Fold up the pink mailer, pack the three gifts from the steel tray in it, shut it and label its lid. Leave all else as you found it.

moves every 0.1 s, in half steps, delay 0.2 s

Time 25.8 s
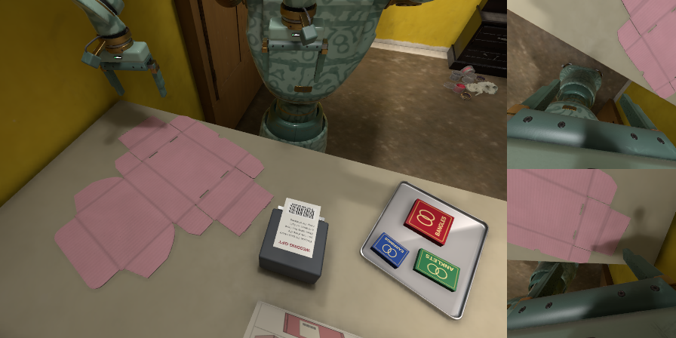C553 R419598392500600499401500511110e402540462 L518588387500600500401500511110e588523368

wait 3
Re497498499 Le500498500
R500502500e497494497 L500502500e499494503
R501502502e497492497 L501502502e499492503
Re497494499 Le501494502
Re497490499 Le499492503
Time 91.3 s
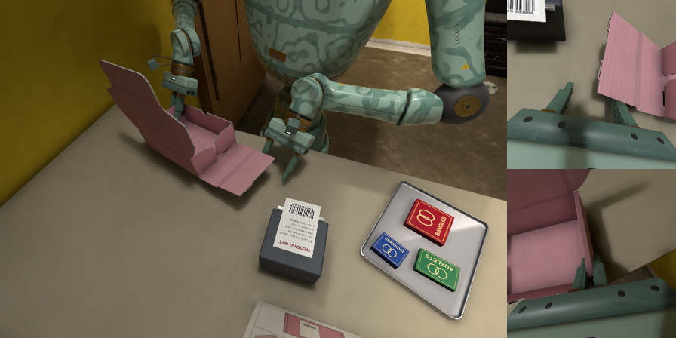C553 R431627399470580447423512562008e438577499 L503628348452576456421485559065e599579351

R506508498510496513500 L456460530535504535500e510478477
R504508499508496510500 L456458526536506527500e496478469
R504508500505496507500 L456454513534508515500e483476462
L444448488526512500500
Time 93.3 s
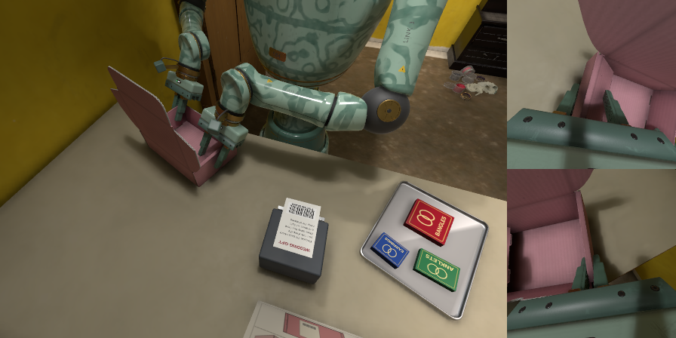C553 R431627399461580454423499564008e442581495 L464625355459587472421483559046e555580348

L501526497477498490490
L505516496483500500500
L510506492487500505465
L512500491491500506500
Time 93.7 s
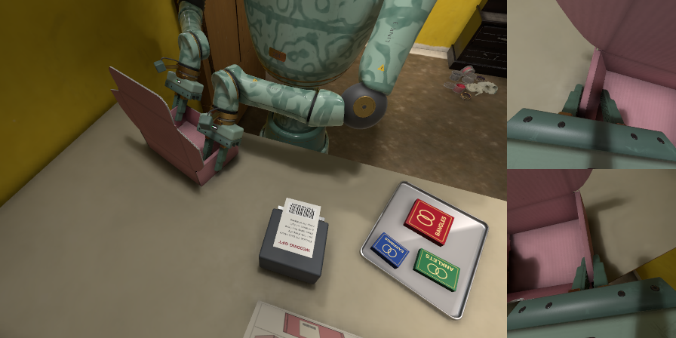C553 R432627398462580453422499563008e442581495 L464630354467584457420500560035e551582352

L509498494493500505500
L504498494e501500497
L504500494494496500500e497500499
hold
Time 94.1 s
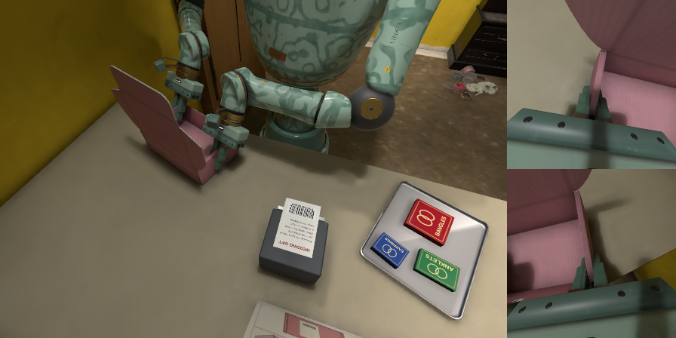C553 R431627399462579452421499562008e441581495 L466630353463581455421499562008e554581350

hold
hold
L502504493496496500509
L502508493
L502518493
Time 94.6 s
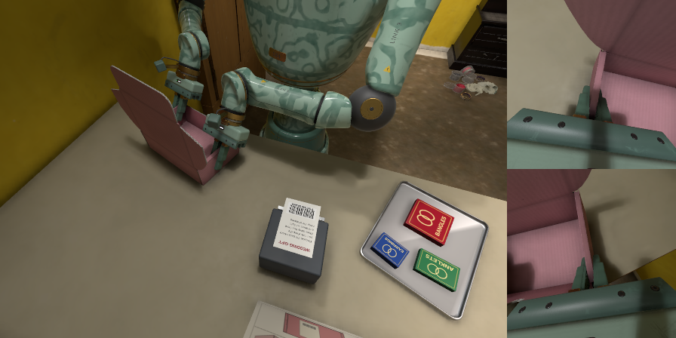C553 R432627398462579452421499562008e441581495 L466630353463581455421499561008e554581350

L502526495
L504530494499496498509
L505528496499496496500
L504524494
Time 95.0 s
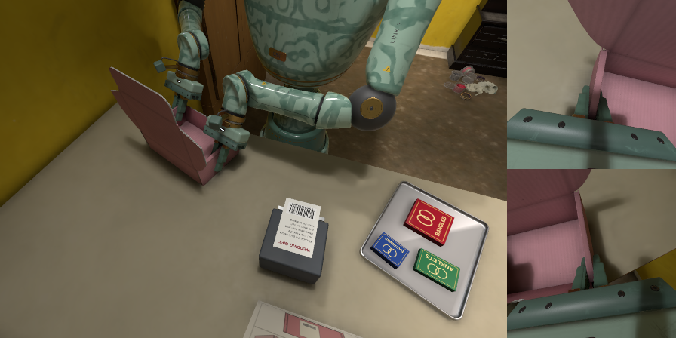C553 R432627398462580453421499562008e441581495 L466631353463580454421498561010e554581350

hold
hold
hold
hold
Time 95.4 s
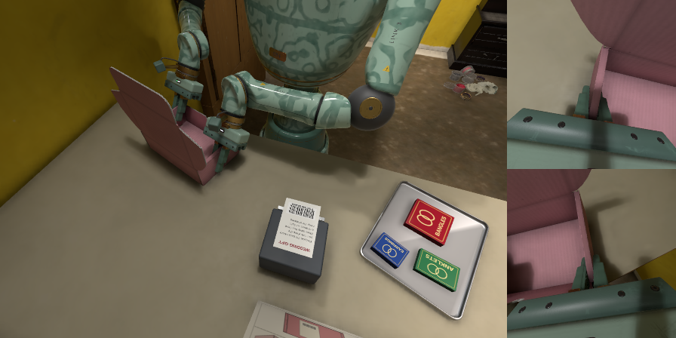C553 R432627399463580453422499562008e441581495 L466632353463581454421499561010e554582351

hold
R501506502501500502509 L502524495
L500526496
hold
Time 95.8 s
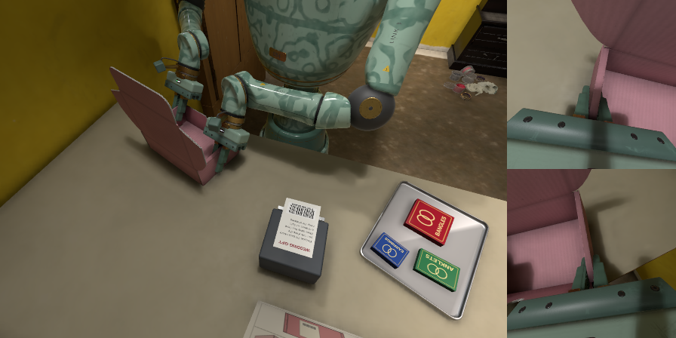C553 R432627399463580453422499562008e441581495 L466632353464581454421499561010e554582351

L500526496494496500520
L502524495490496497500
L503524492486498493500
L503524492486498493500
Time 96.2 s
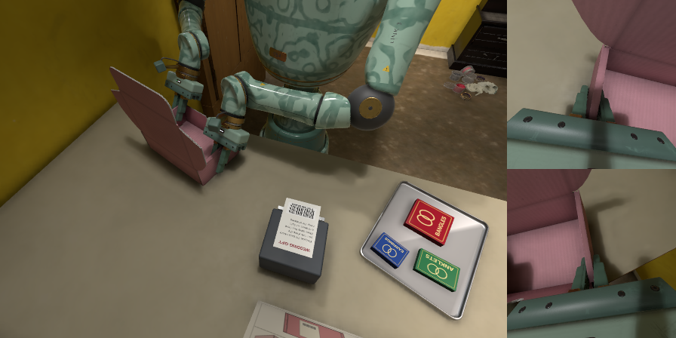C553 R432627399462580453422499562009e441581495 L467632353465582454421500561030e553582351

L502524493488496496500
hold
R501506502500500500521 L499520496
L499508496493498503500
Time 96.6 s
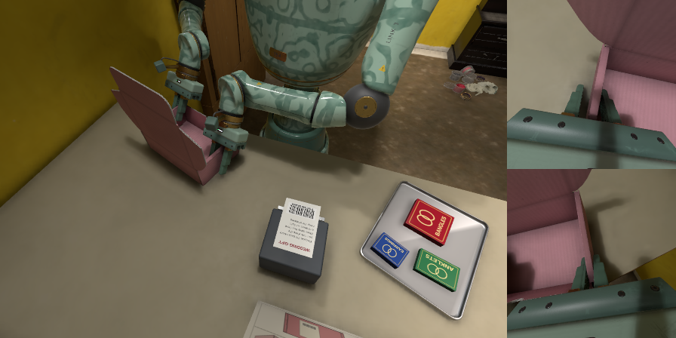C553 R432627399462580453422499562009e441581495 L467632353469582451421506561030e552582352

L497494497496498506500e503498497
L496484500498498512500
L496478500501498513500
L498484501501498508500
